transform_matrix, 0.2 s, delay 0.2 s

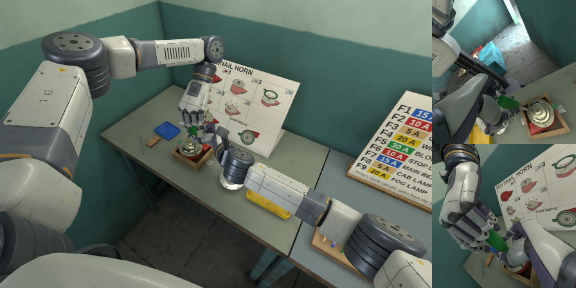R 534 295 165, -1 95 -31, 100 1 0, 12, tips 15 28 124, 15 64 125, 6 45 63, -10 43 56, -22 41 51. L 533 299 207, -1 -1 -100, 100 -3 0, 24, tips 15 -19 124, 15 -74 125, 7 -44 74, -10 -40 66, -22 -39 59. Base. Head 24 48. Camera 122 32 646, 61 27 -74, 41 -91 0
right matrix: -0.002 1.000 -0.006 0.534 0.310 0.007 0.951 0.295 0.951 0.000 -0.310 0.165; gripper: 0.012; thumb: 0.015 0.028 0.124; index: 0.015 0.064 0.125; middle: 0.006 0.045 0.063; ring: -0.010 0.043 0.056; little: -0.022 0.041 0.051
left matrix: 0.032 0.999 -0.005 0.533 0.999 -0.032 -0.008 0.299 -0.009 -0.005 -1.000 0.207; gripper: 0.024; thumb: 0.015 -0.019 0.124; index: 0.015 -0.074 0.125; middle: 0.007 -0.044 0.074; ring: -0.010 -0.040 0.066; little: -0.022 -0.039 0.059
base: 0.000 0.000 0.000
head: 0.420 0.838

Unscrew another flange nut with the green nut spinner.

right matrix: -0.002 1.000 -0.007 0.534 0.311 0.007 0.950 0.296 0.950 0.000 -0.311 0.165; gripper: 0.000; thumb: 0.015 0.030 0.124; index: 0.016 0.062 0.125; little: -0.021 0.041 0.051
left matrix: 0.031 1.000 -0.003 0.533 1.000 -0.031 0.002 0.300 0.002 -0.003 -1.000 0.207; gripper: 0.017; thumb: 0.015 -0.024 0.124; index: 0.015 -0.069 0.125; middle: 0.007 -0.043 0.073; little: -0.021 -0.039 0.059
head: 0.418 0.837
